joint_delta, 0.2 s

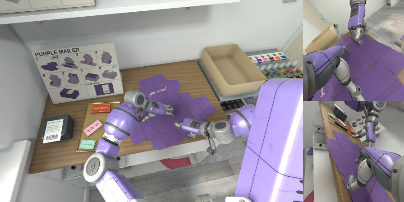R joints -46 140 60 134 26 -49 76, 448 -14 828, 20 6 -98, 69 70 18, 29, tips 16 16 107, 16 77 107, 6 44 75, -10 40 66. L joints 96 37 -57 86 95 -79 -50, 544 98 838, 0 0 -100, 1 100 0, 96, tips 15 35 107, 21 -128 109, 4 -126 110, -12 -130 105. Torso joints 318. Base. Camera 182 215 1548, 56 -13 -82, -22 -97 0

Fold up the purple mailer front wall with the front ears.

R500500500500499500500499t500500500i499500500m500500500r500500500 L500500500500500500500494t500483513i495517513m501575480r500576490 B500500500
